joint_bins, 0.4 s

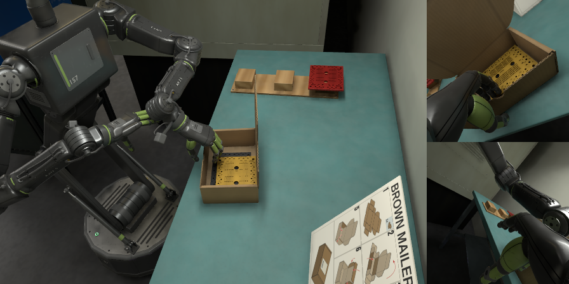R joints 25 51 -37 131 86 -47 -29, 336 -50 966, 10 47 -88, 17 86 48, 96, tips 15 -12 123, 21 101 126, 4 106 125, -12 106 121, -28 104 102. L joints 72 8 -85 85 35 -95 96, 539 -9 899, 1 0 -100, -92 -38 -1, 41, tips 15 -19 124, 21 -75 125, 4 -75 125, -13 -76 122, -28 -78 109. Torso joints 432. Base. Camera 1015 -592 1690, -43 58 -69, 86 50 -11

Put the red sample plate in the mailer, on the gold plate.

128 128 128 128 128 128 128 255 128 128 128 128 128 128 128 128 128 128 128 128 128 128 128 148 142 143 159 147 99 125 255 128 161 122 128 93 120 128 92 121 128 90 119 127 96 115 128 128 128 128
